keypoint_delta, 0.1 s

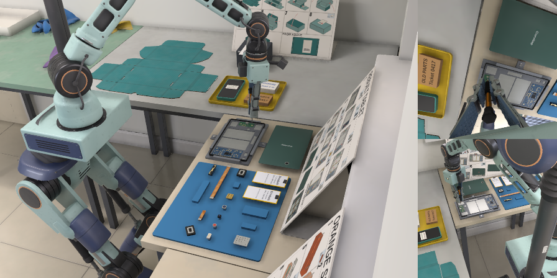R 80 795 1294, -7 100 -1, 17 0 -99, 11. Base. Camera 1642, -4 57 82, 100 8 0

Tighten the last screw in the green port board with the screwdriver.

R497500507493500482514500502
